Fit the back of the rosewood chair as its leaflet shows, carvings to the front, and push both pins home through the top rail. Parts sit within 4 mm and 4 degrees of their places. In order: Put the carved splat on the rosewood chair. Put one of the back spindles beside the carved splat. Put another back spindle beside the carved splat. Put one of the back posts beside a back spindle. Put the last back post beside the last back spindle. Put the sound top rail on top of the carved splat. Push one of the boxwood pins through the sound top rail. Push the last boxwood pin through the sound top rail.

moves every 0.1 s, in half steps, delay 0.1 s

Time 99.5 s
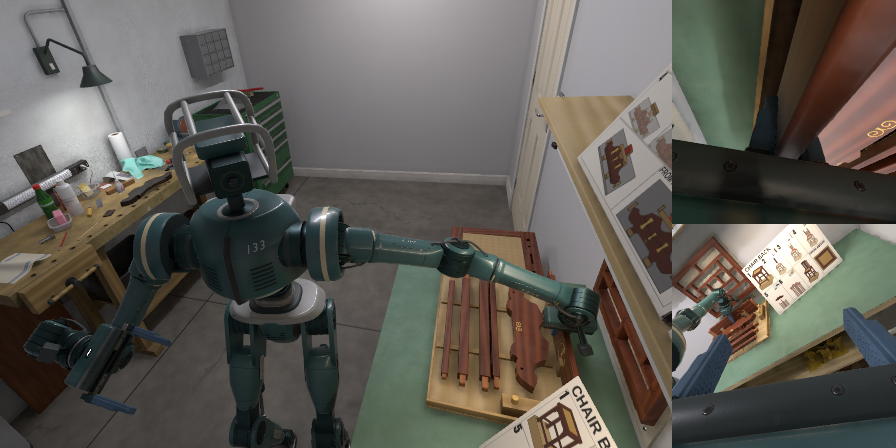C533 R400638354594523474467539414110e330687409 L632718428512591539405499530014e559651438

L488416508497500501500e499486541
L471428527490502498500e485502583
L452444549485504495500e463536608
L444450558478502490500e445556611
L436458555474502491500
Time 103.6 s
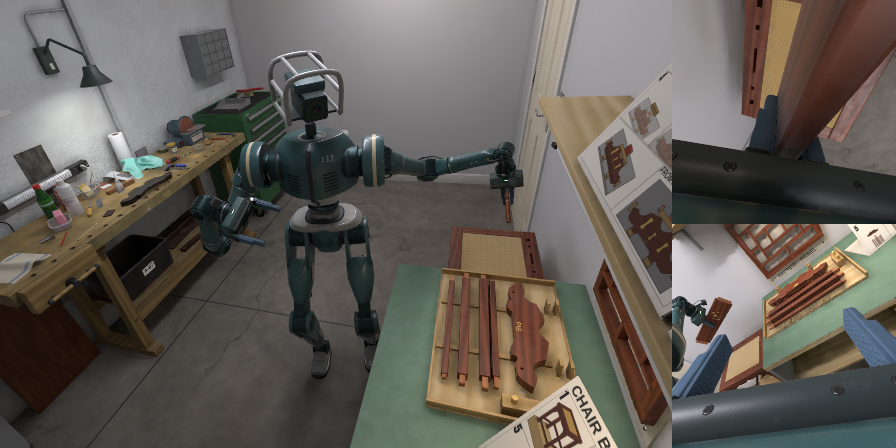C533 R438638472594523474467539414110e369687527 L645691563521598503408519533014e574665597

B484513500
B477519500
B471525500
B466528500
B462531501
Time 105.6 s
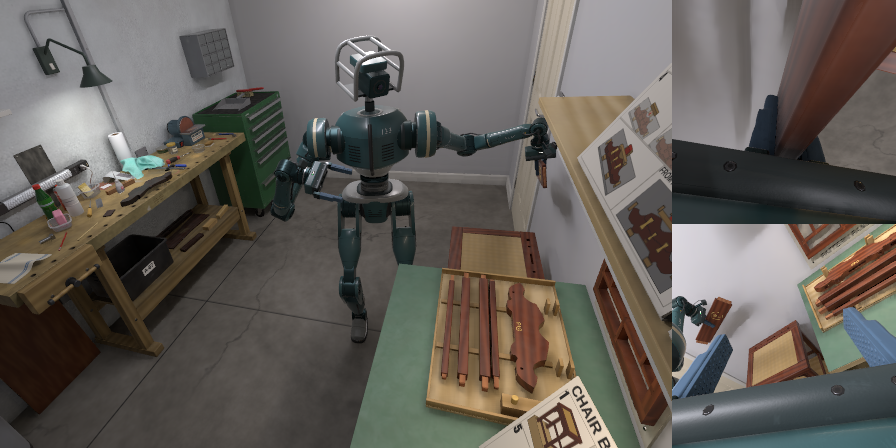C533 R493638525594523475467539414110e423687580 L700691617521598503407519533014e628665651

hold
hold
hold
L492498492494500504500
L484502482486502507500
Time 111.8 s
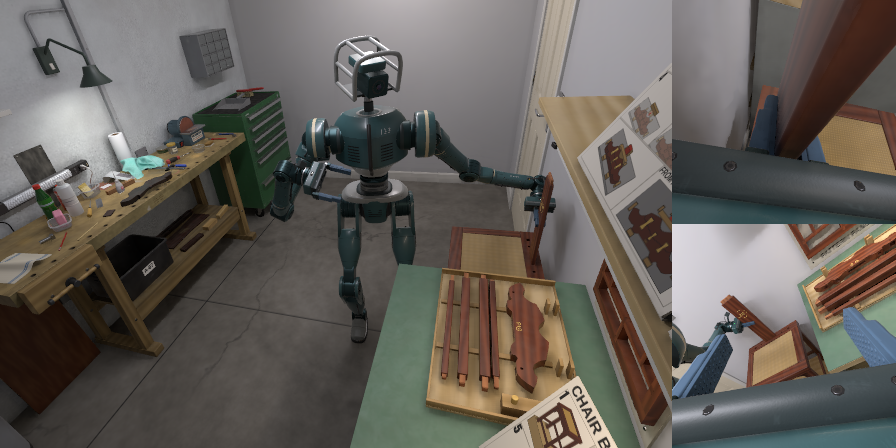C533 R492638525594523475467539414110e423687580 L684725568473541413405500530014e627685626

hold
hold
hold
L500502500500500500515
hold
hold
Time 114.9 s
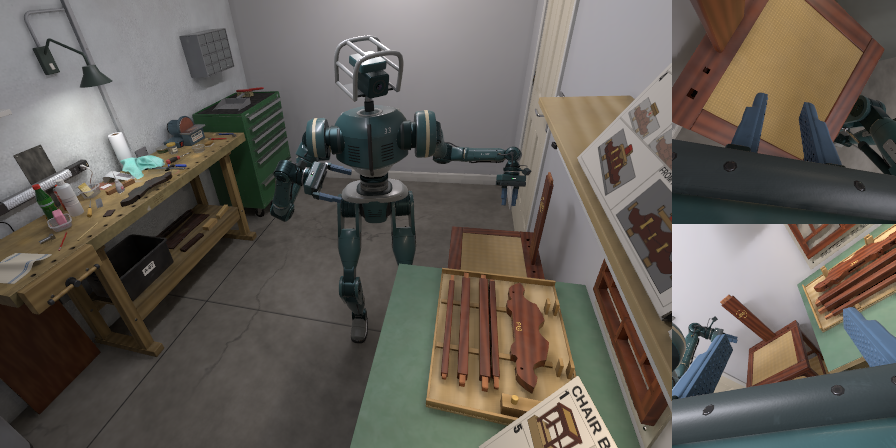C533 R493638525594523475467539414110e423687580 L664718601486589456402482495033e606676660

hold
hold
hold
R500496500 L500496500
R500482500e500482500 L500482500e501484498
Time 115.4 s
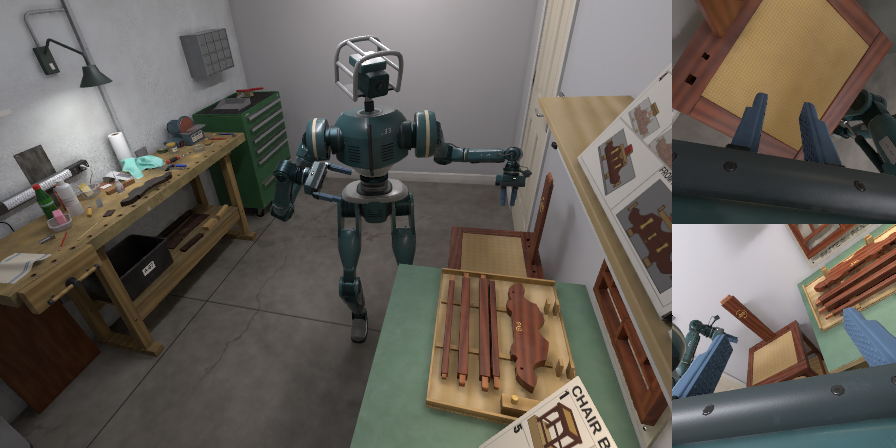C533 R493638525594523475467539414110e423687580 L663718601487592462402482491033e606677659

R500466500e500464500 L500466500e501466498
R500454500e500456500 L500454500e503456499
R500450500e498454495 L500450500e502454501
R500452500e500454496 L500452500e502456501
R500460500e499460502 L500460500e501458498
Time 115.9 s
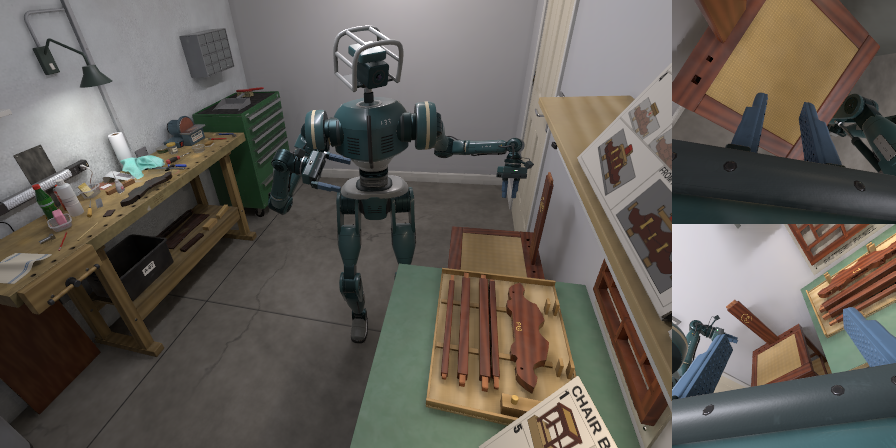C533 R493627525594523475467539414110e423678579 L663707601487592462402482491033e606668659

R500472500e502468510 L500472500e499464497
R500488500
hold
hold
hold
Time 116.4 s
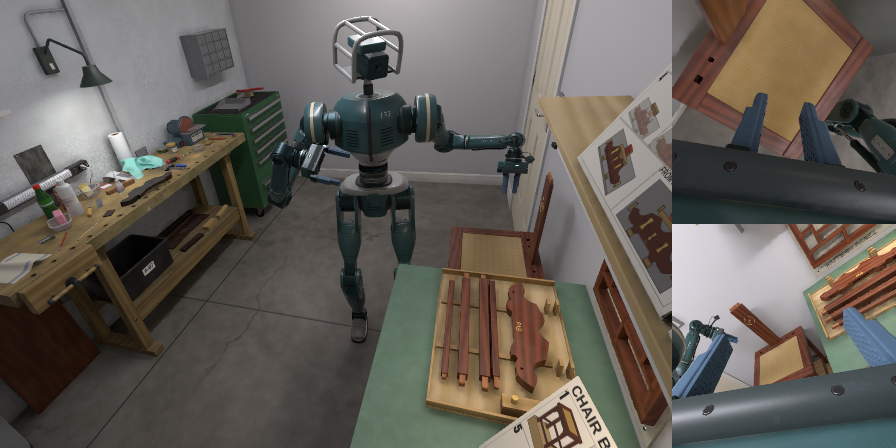C533 R493623525594523475467539414110e423671580 L663702601487592462402482491033e606661659

hold
B500500499
B502498494
B506496484
B509493473
B513491462
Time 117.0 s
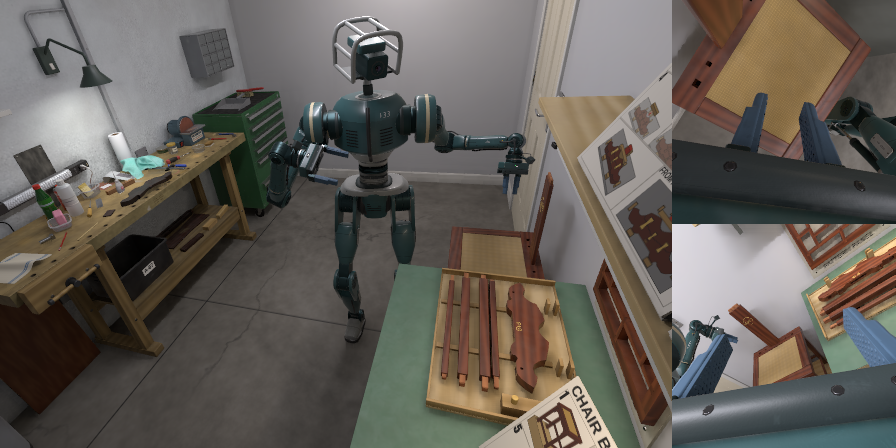C533 R490622525593523473466539414110e421671581 L662702597486592462402482493033e606661656

B516488453
B519486444
B521483437
B522482431
B524480426
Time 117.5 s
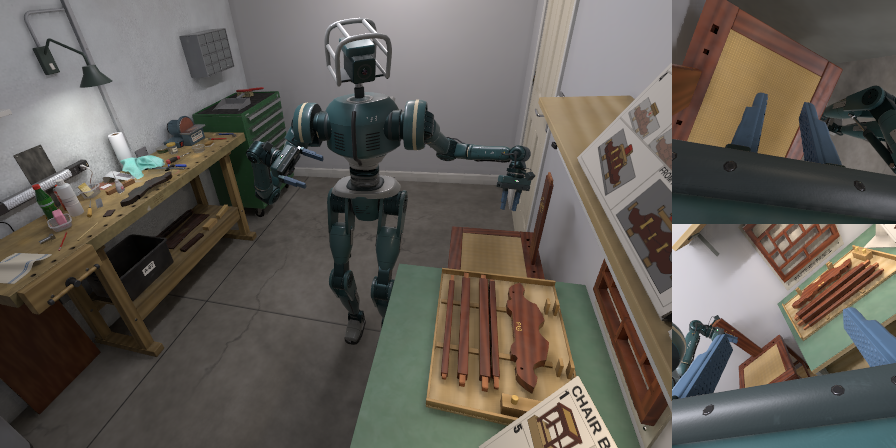C533 R464622524587523456450539422110e407671592 L646702563479592466402482511033e603661632

B525480423
B526479421
B525479421
B525479423
L500498502500500500500 B524481426
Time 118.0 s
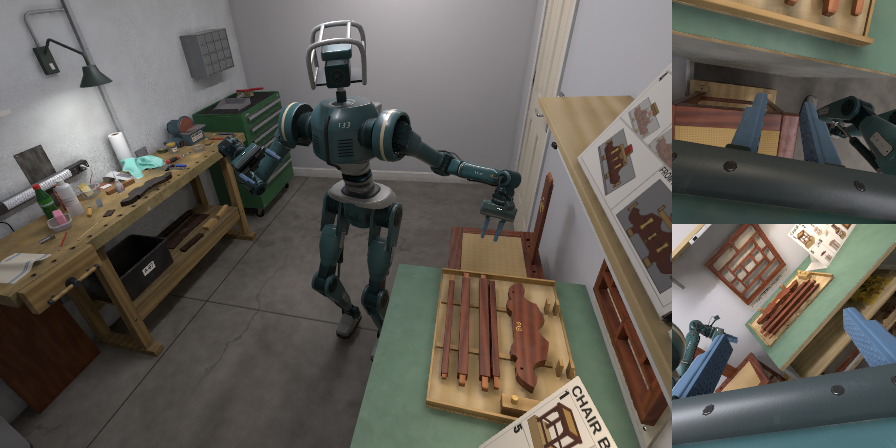C533 R425623533570523433430539440110e390671615 L611702518470592473410482539033e589661596

B523482429
B521483435
B519485443
B516488451
B513490461
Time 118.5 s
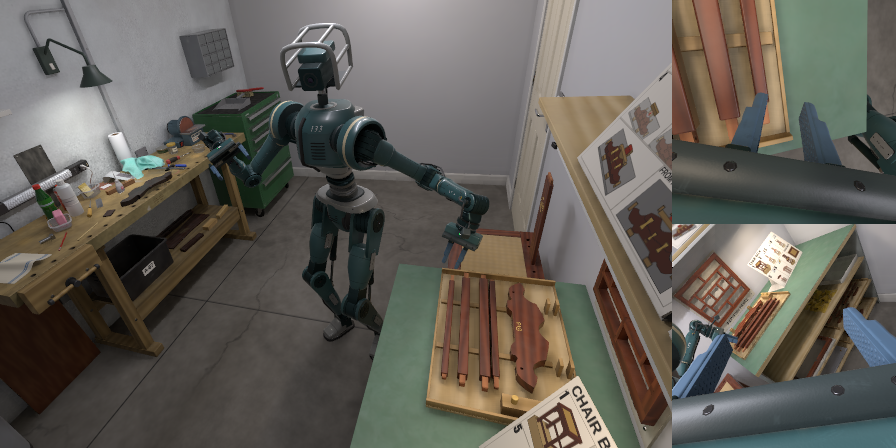C533 R394622550551523417417539460110e381671638 L570702488465592482423482561033e569661569

L502502499 B510492471
B506495481
hold
hold
hold
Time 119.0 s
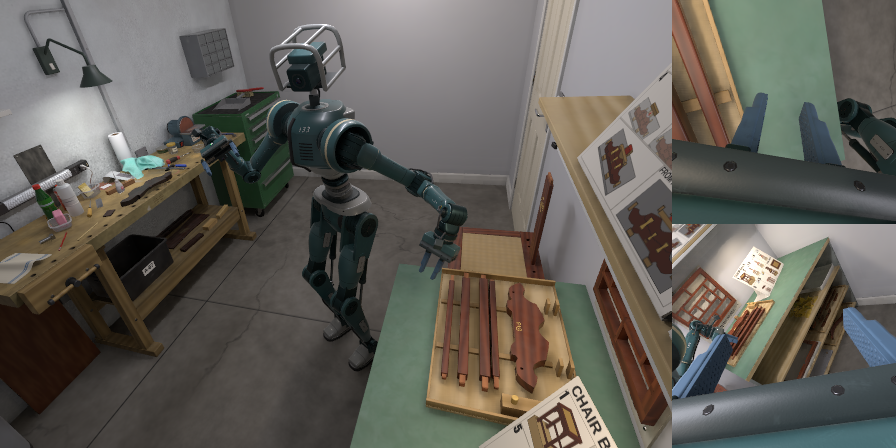C533 R383623559543523412414539468110e379671647 L553702480463592485429482568033e559661561

hold
hold
L504500494506498495500
L507502486512494488500
L510504473518492483500
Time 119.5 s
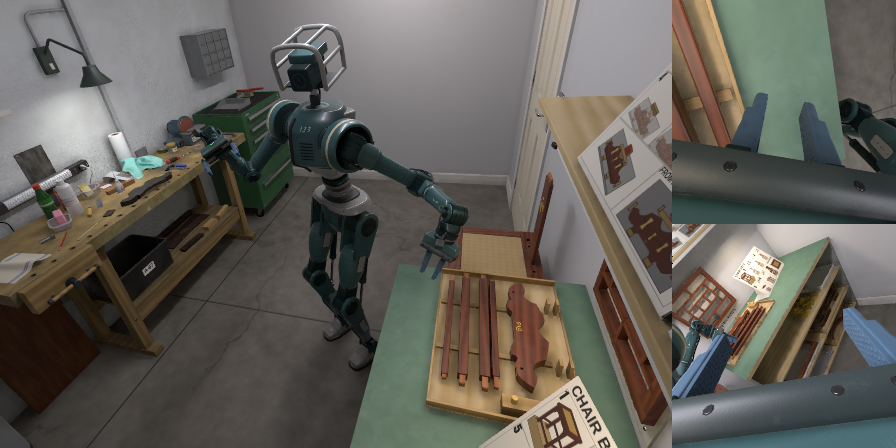C533 R384622558543523412414539468110e379671647 L554702480464592487428482567033e560661560

L514506463523490478500
L515508451525488477500
L517508446527486477500
L516508444527486477500
L516508444527488477500
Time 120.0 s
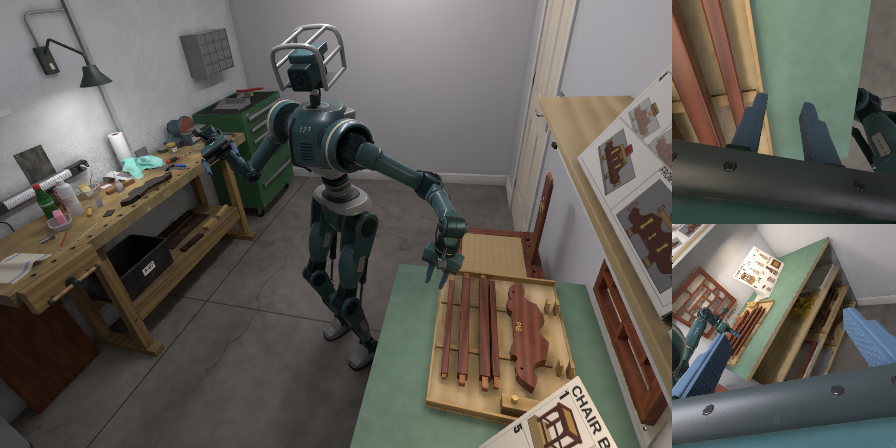C533 R384622558543523412414539468110e379671647 L557704469483598504418483555033e565655541

L515508447526486475500
L515506451526486475500
L515504457525486477500
L513502463525486477500e466476412
L514500474524488476500
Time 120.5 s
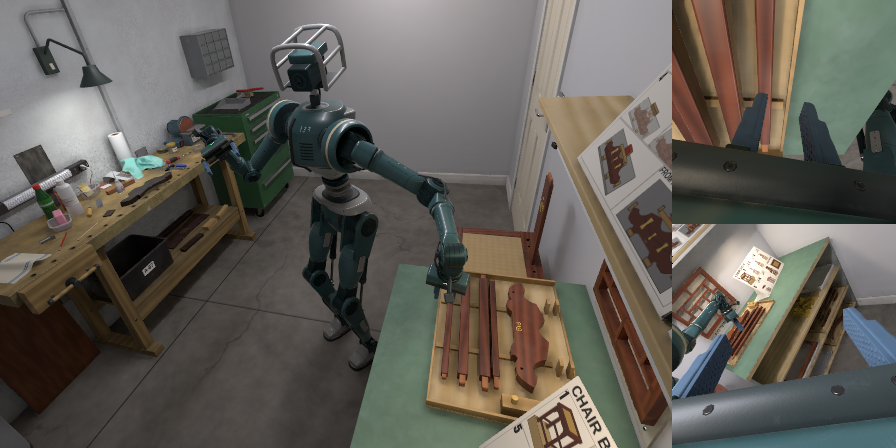C533 R384622558543523412414539468110e379671647 L561706455502596529409490541033e561647514

L514498482523488478500
L511498490518490483500e472470449
L507496497512494488500e484472466
L503498501506496493500
hold
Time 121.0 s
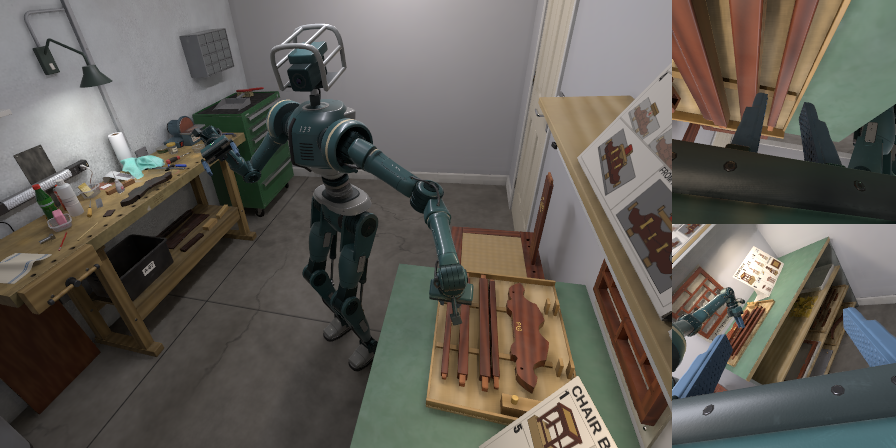C533 R384622558543523412414539468110e379671647 L563706451515587547405499531033e553640498

L500500500
hold
hold
hold
L500522504
L501544511
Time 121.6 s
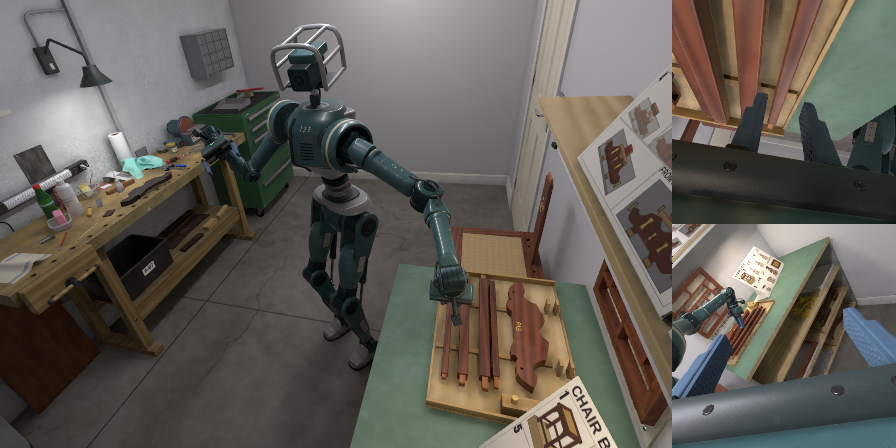C533 R384622558543523412414539468110e379671647 L564706451515587548405500530033e553639497

L502556508
L502558504
L501550502
L500540500
L501522497
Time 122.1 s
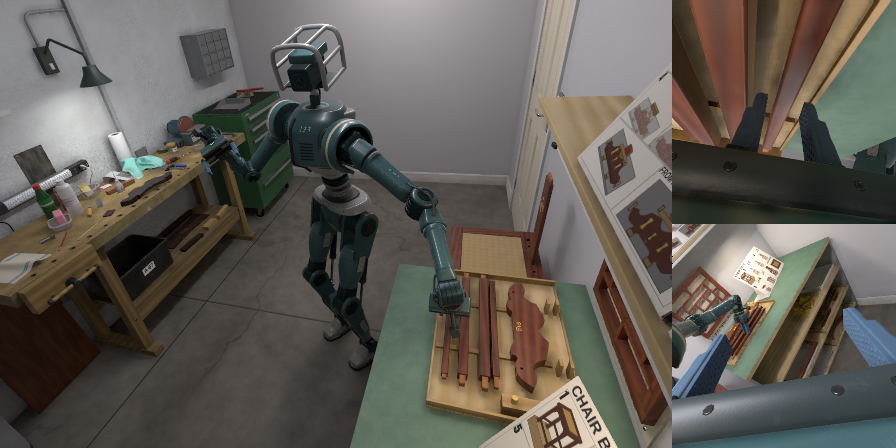C533 R384622558543523412414539468110e379671647 L564720453515586548405500530033e549645496

hold
hold
L500500500500500500467
L500500500
hold
hold
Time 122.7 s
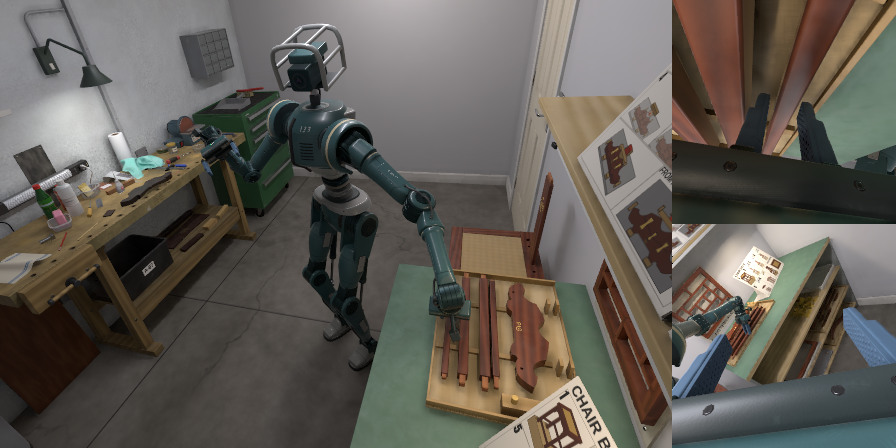C533 R384622558543523412414539468110e379671647 L564722453515586548405500530024e547646495

hold
hold
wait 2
L500478500
L498456501499500503500
L487442501497506508500e535478523
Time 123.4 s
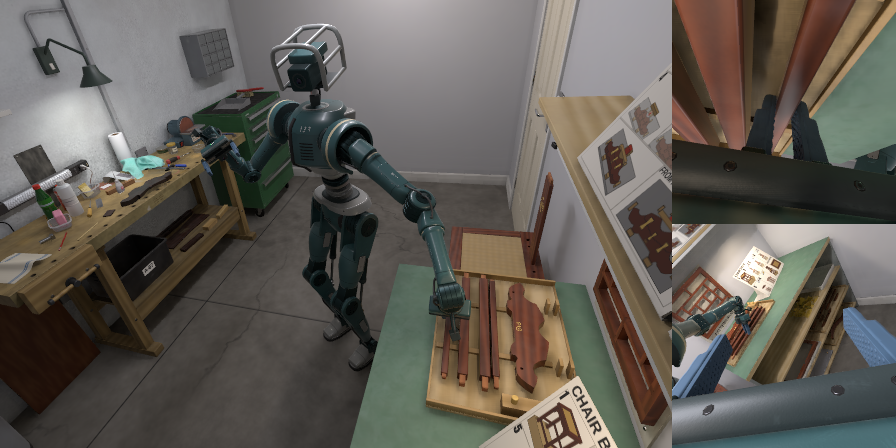C533 R384622558543523413414539468110e379671647 L564721453515586548405500530017e548645496

L474438501494510516500
L462446504490516522500
L453456509488518526500
L447462514487518528500
L444464517487518528500
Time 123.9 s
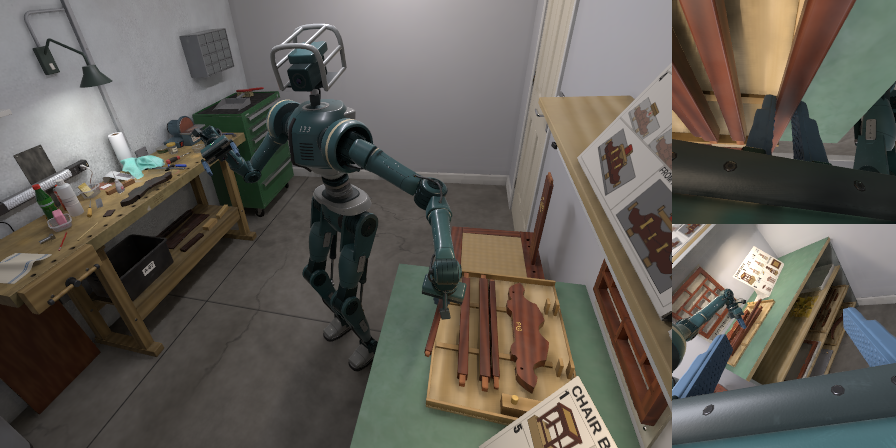C533 R384622558543523413414539468110e379671647 L556706454506592539409488541017e558641505

L442464523487520528500
L440462528487518528500
L436460534487518528500
L437460540487516528500
L434460544485516529500
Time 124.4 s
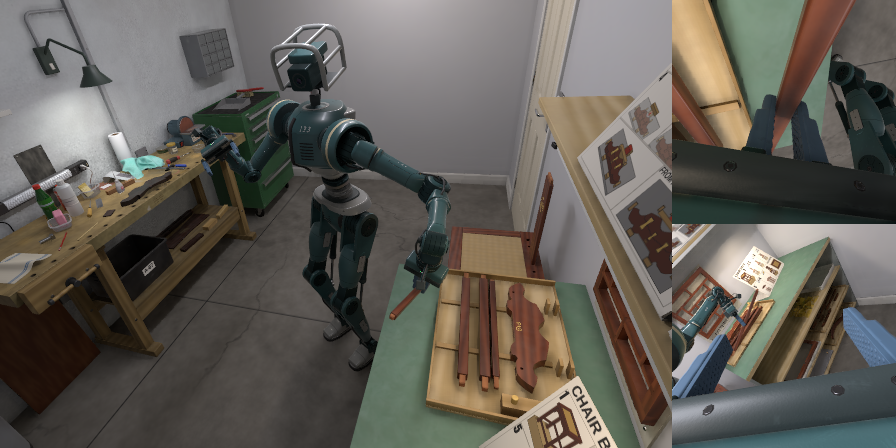C533 R384622558543523413414539468110e379671647 L541695460488596527423474558017e563646518

L433458547485516529500
L433458549484516527500e503524554
L433458551482516528500e508514554
L437460549482514528500e502516552
L441462543482514528500
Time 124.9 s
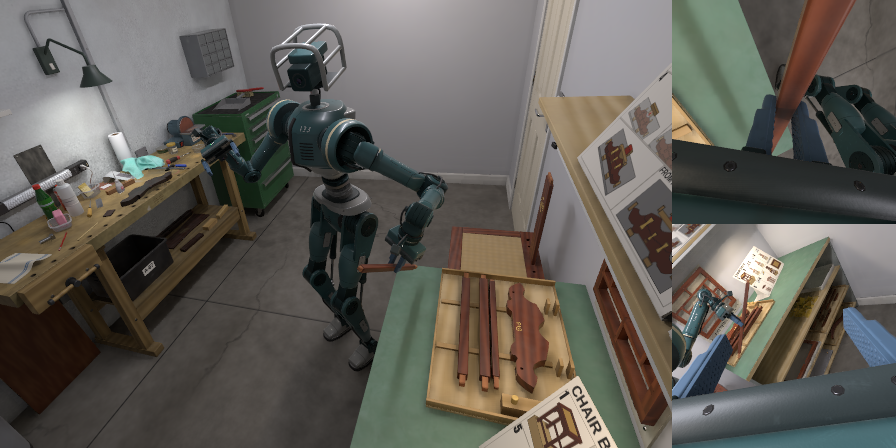C533 R384622558543523412414539468110e379671647 L523684473467593515441467574017e565652533

L444468531480514527500
L452474520481514525500
L466480512484510518500
L478488506491508513500
L489494501494504507500
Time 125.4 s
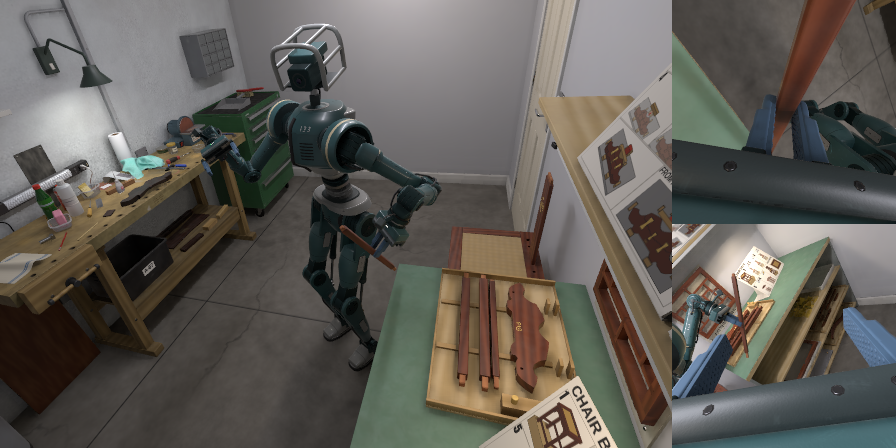C533 R384622558543523412414539468110e379671647 L510676481448585504458470586017e562659542

hold
L500500500500500500500
hold
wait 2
B499501502
B498502507
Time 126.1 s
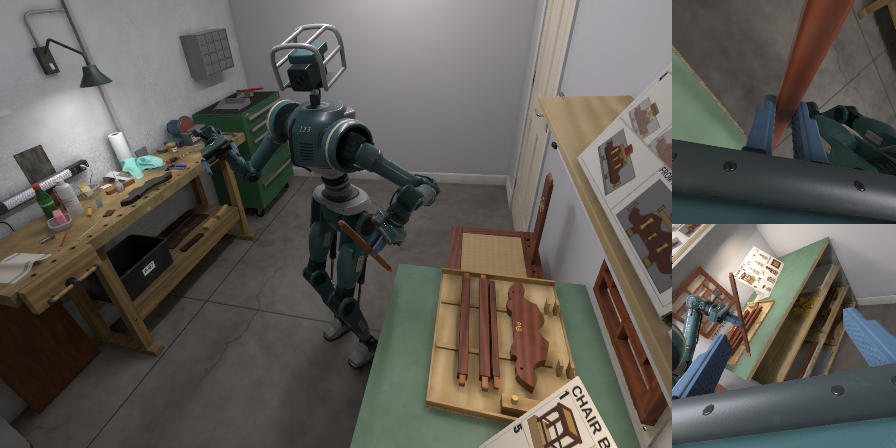C533 R384622558543523413414539468110e379671647 L508675481446584503460471587017e562660543

B497503515
B495504524
B493506532
B492508539
B491510546
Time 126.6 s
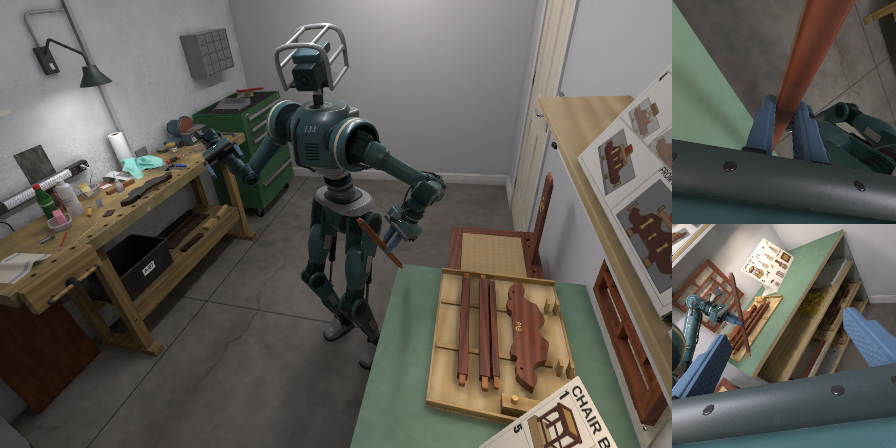C533 R391622551550523416417539461110e379671640 L522675484446584499453471583017e568660549

B489511553
B487512559
B486512565
B485513570
B484514573
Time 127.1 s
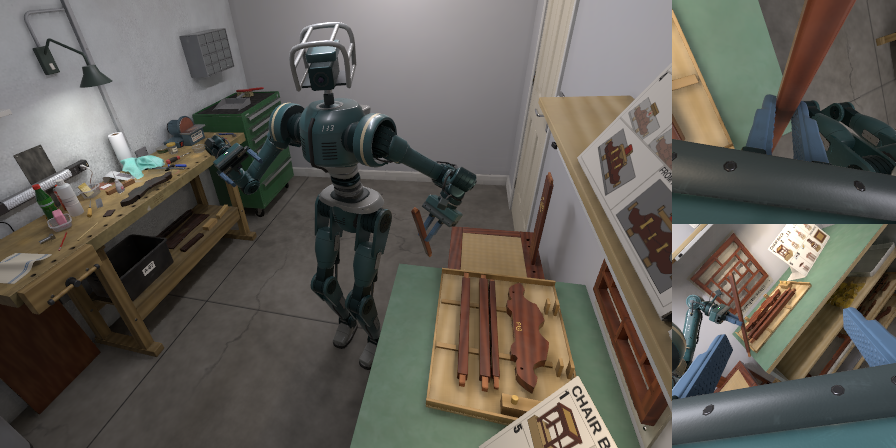C533 R413622533567523429427539443110e382671618 L555675496447584487436471571017e586660568

B483515577
B483516580
B483516582
B482516583
B482516583
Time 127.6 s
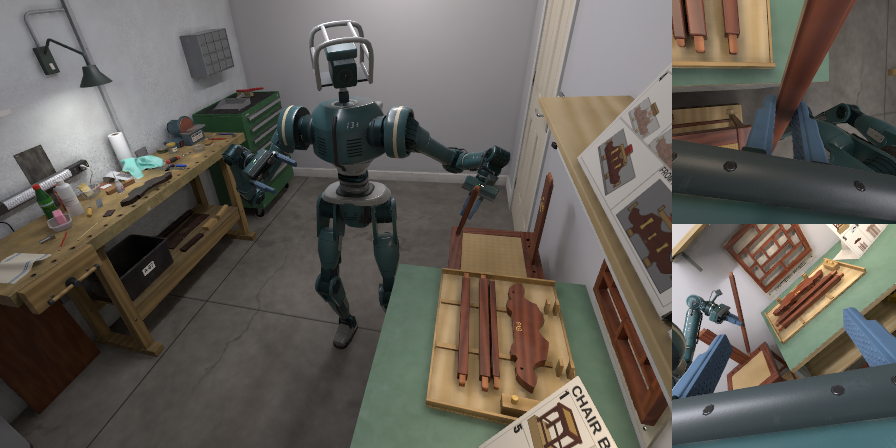C533 R449622517585523452447539425110e393671590 L595675523453584472418471549017e603660601

B482516582
B482515580
B483515578
B484515576
B485514572
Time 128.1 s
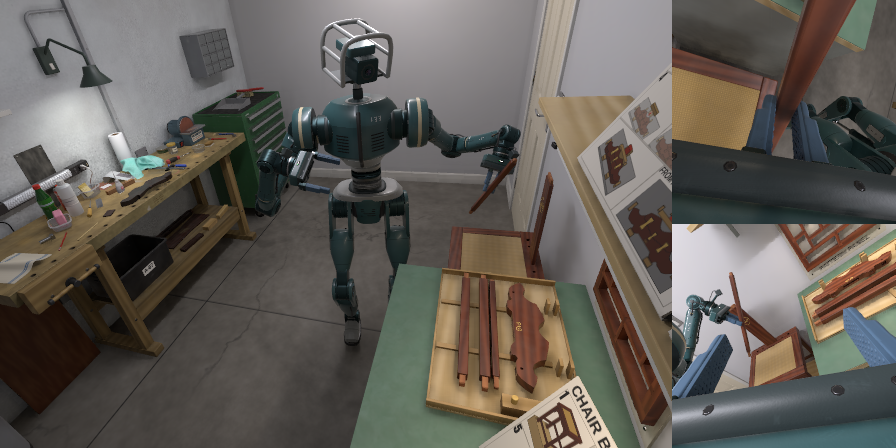C533 R488622512595523480472539412110e414671565 L626675563464584459407471522017e610660639

B485513567
B486512563
B488511557
B490510551
B491509543
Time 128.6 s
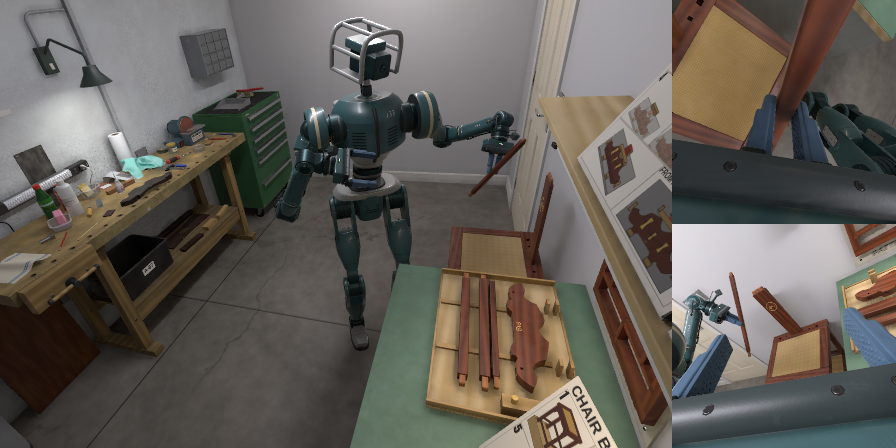C533 R519622517597523503494539408110e435671550 L641675599475584452404471499017e607660671

B493507536
B494506528
B496504520
B497503512
hold
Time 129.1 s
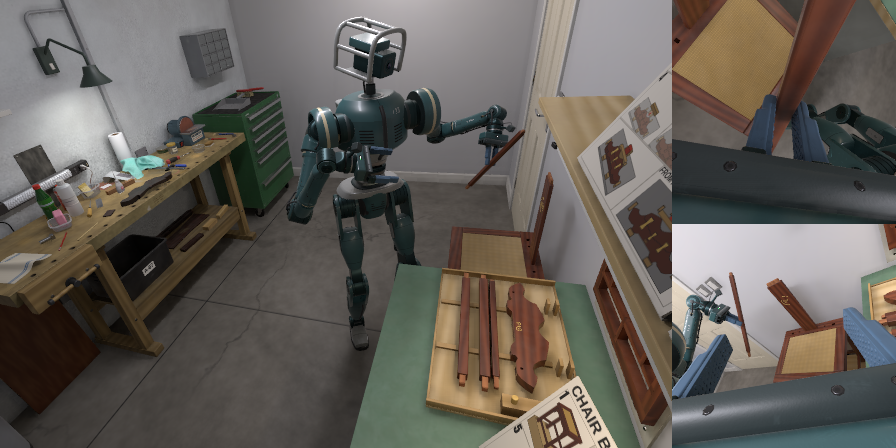C533 R533622522596523514504539408110e447671545 L645675617480584449405471489017e602660686

hold
hold
hold
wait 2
R500504500 L500504500
R500514500e500514500 L500514500e500514500
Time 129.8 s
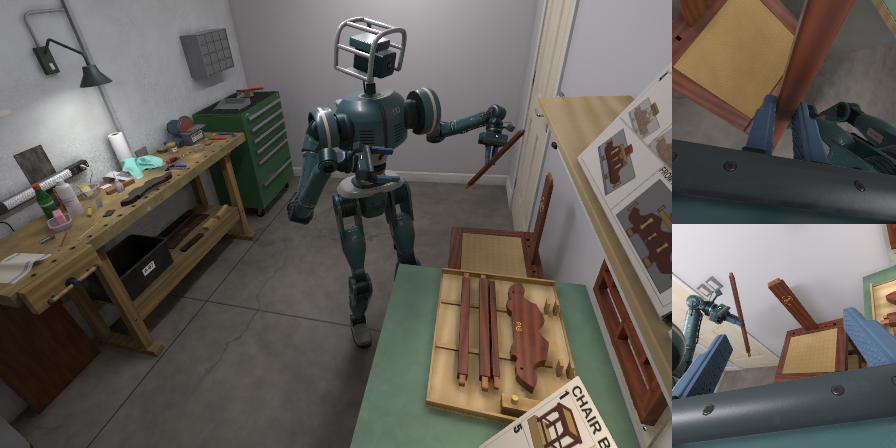C533 R533622522596523514505539408110e448671545 L645675618481584449405471488017e602660687

R500528500e501530499 L500528500e500530500
R500540500e500540500 L500540500e500540500
R500550500e497546506 L500548500e497544500
R500550500e497546506 L500548500e497544500
R500546500e500544503 L500546500e497544500
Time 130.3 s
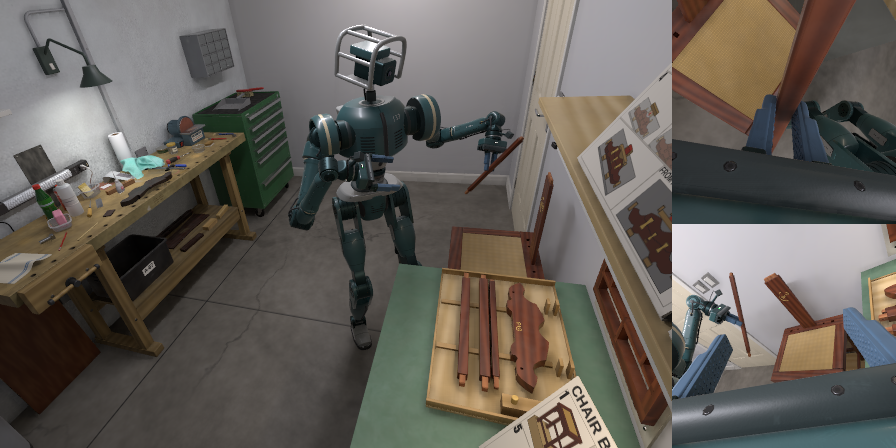C533 R533631522596523514505539408110e447679546 L645684618481584449405471488017e601668687

R500542500e500542500 L500542500e500542500
R500542500e500542500 L500540500e500542500
R500540500e500540500 L500538500e500540500
R500538500e500538500 L500538500e500540500
R500538500e500538497 L500538500e500540500
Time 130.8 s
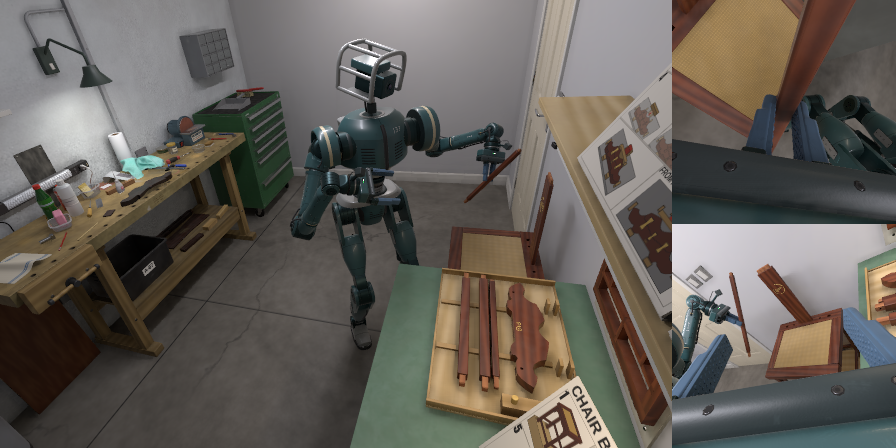C533 R533643522596523514505539408110e447691546 L645696618481584449405471488017e601679687

R500540500e500540500 L500540500e500540500
R499540499e500540500 L500538500e500540500
R499538499e501538499 L499536501e501538501
R500530500e502536493 L500530500e504538502
R500518500e502524490 L500518500e506528500
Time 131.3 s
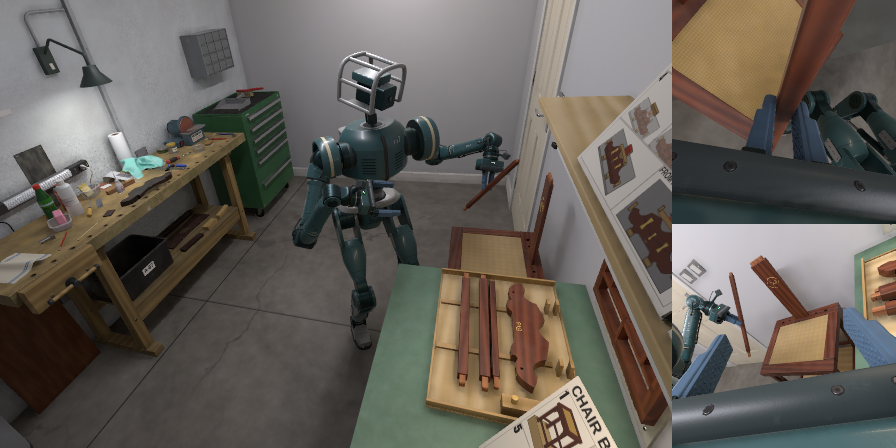C533 R533654522596523514505539408110e447702546 L645707618480584449405471488017e601690687

hold
hold
hold
hold
hold
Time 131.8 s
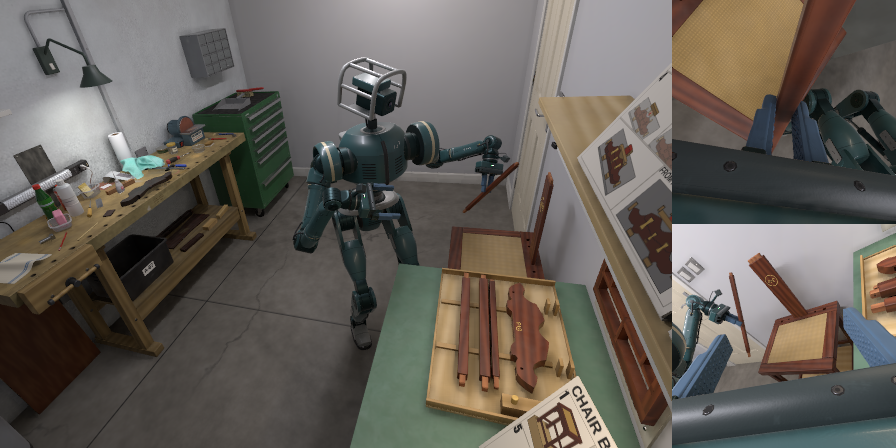C533 R533656522596523514505539408110e447704545 L645709618481584449405471488017e602694687

L512502492494504497500
L525504483486508494500
L541506473478512491500
L551506467474516489500
L558506463469518487500
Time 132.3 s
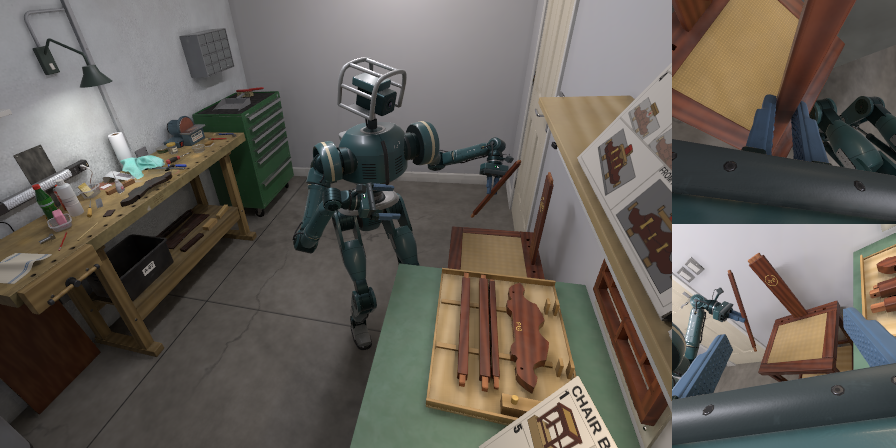C533 R533656522596523514505539408110e447705545 L651710613481578441403475499017e604696684

L561508460468518486500
L562508461468518486500
L564506460469518487500
L562506461471516486500
L559506464472516488500
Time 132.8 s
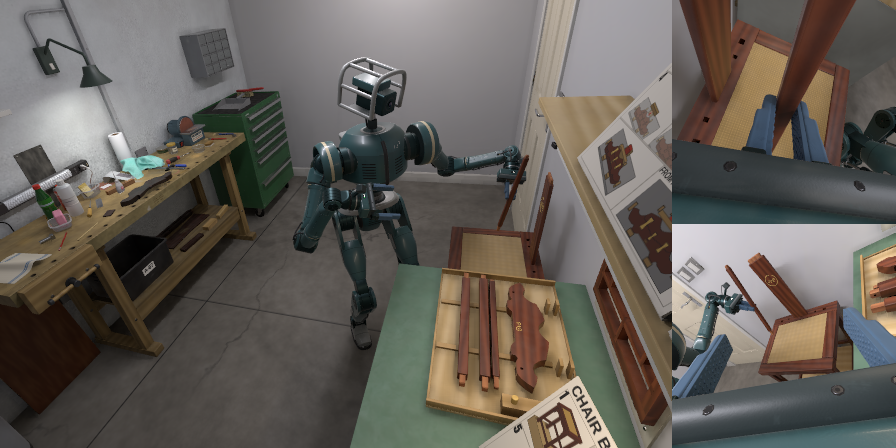C533 R533656522596523514505539408110e447705545 L668712603476560424403489522017e614700674

L546504474478512491500
L530502483485508492500
L514500492493504495500
hold
hold
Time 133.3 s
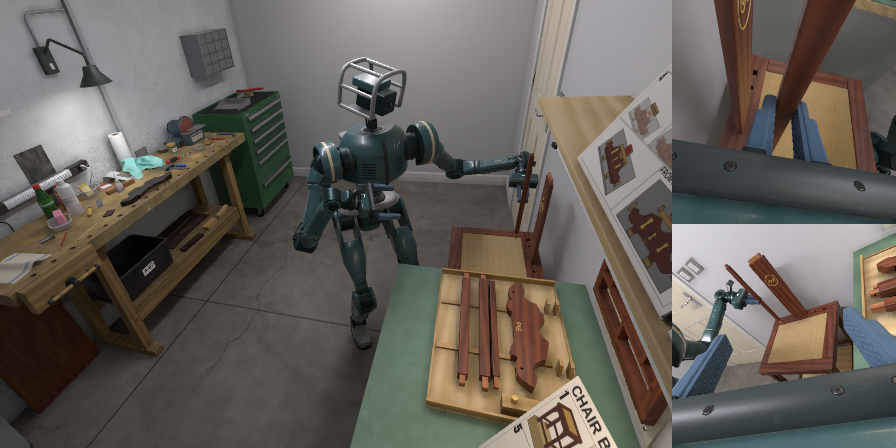C533 R533656522596523514505539408110e447705545 L677713597473550418405500531017e622700666

hold
L517504495
L537508487
L560512480499498499500
L569518477
L552526482
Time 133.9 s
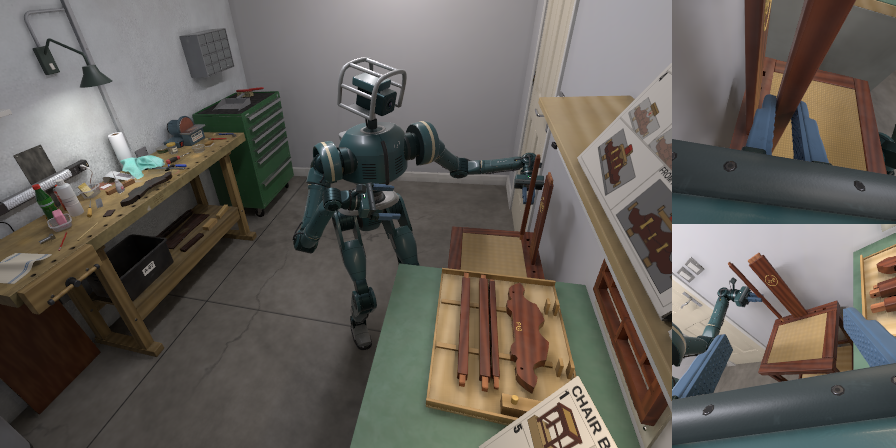C533 R533656522596523514505539408110e447705545 L684715595474550417405500530017e628697662

L527528491501498499500
L510518496
hold
hold
hold
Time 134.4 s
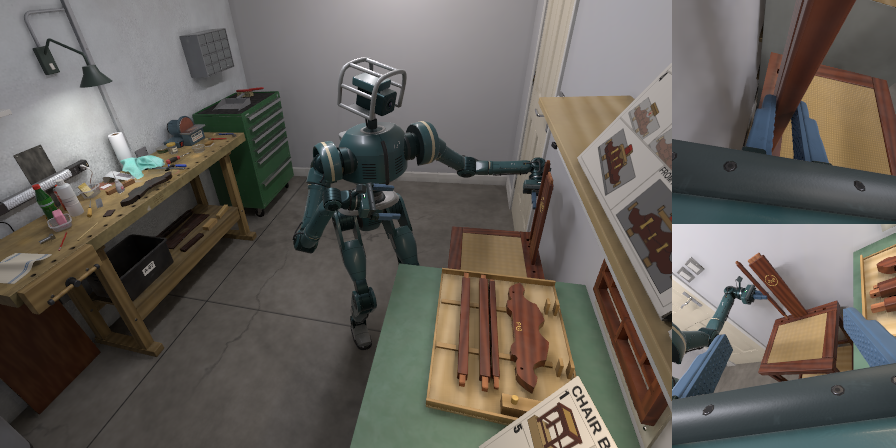C533 R533656522596523514505539408110e447705545 L692720592475550417404501530017e634695657

L499502501
L497504500
L499506499
L499508499
L500510500
L500512500
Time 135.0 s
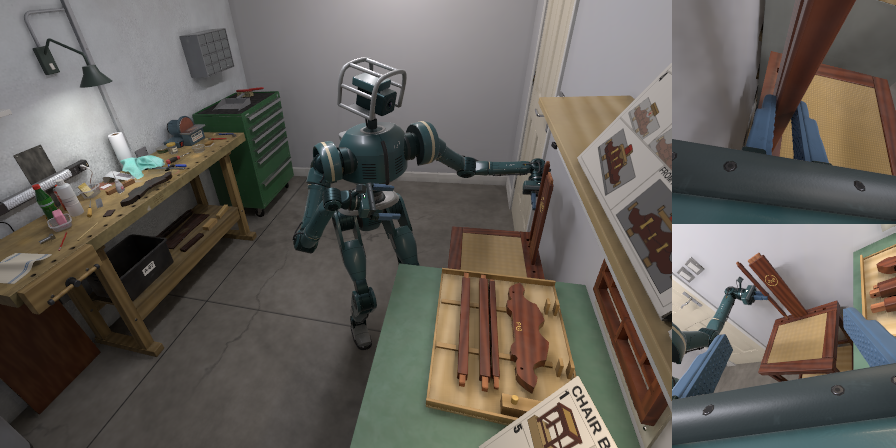C533 R533656522596523514505539408110e447705545 L691721592475550417404501530017e633695657

L500510500
L500510500
L500512500
L500512500
L500510500
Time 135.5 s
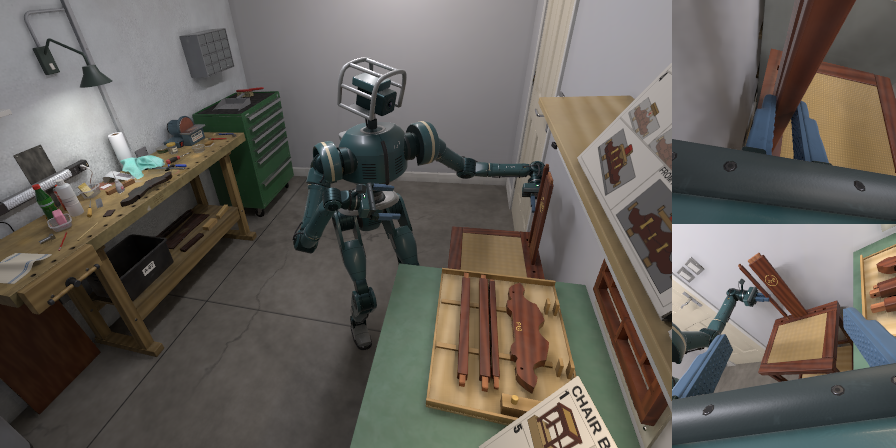C533 R533656522596523514505539408110e447705545 L691724592475550417404501530017e633696656

L501512501
L501512501
L500512500
L500510500
L499510501
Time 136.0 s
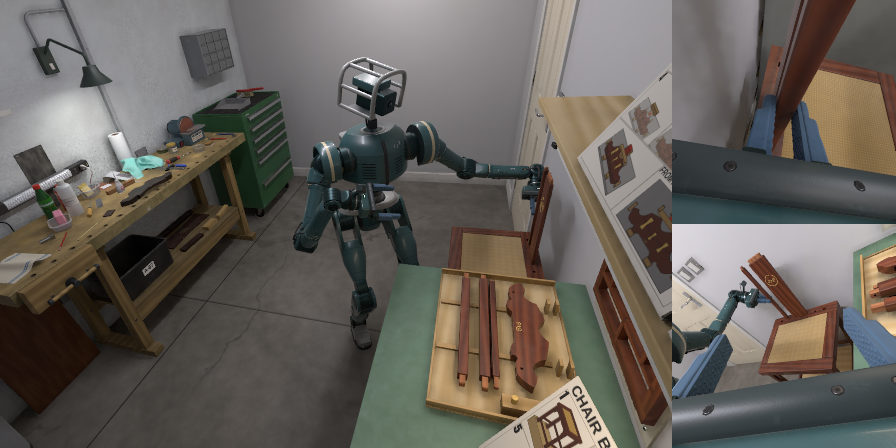C533 R533656522596523514505539408110e447705545 L691728591475550417404501530017e633696656

L500510503
L501512501
L500512500
L500512500
L500512500
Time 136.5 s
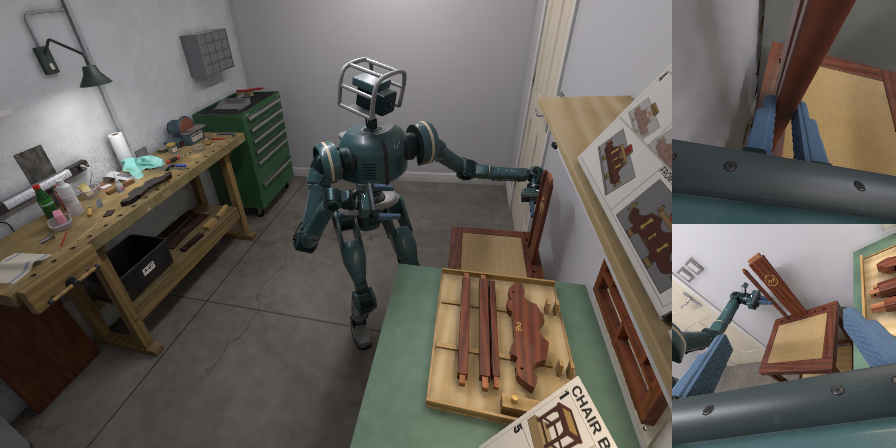C533 R533656522596523514505539408110e447705545 L691730592475550417404501530017e633697655

R501500501 L500516500
hold
R501500499 L500502500
hold
R501500499
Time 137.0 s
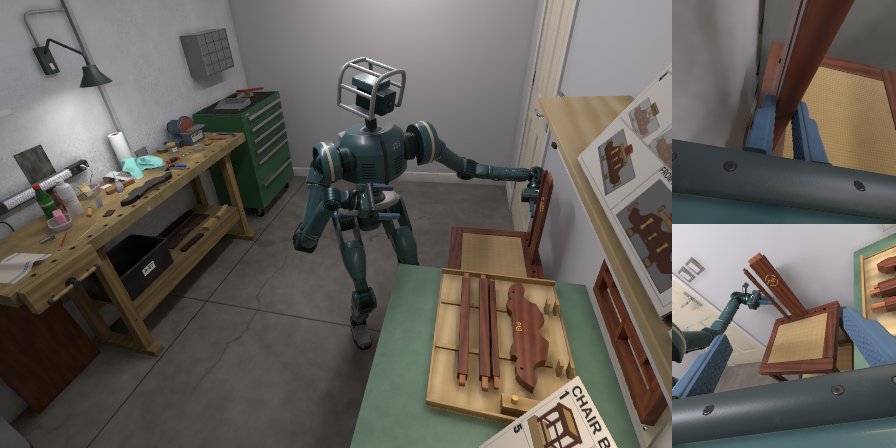C533 R533656522596523514505539408110e447705545 L691731591474550417405501530017e633697655

hold
hold
hold
L500502500500500500516
hold
hold
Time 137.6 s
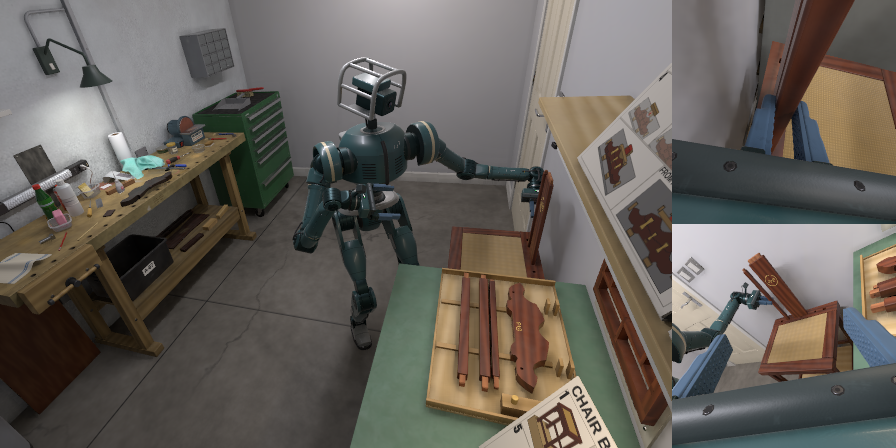C533 R533656522596523514505539408110e447705545 L691731592475550417404501530022e633697655

hold
hold
hold
hold
hold
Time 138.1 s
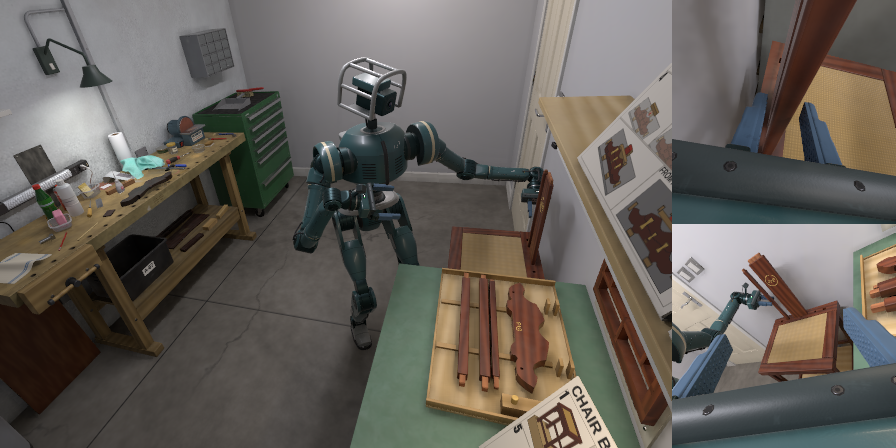C533 R533656522596523514505539408110e447705545 L691731591475550417404501530033e633697655

hold
hold
hold
hold
hold
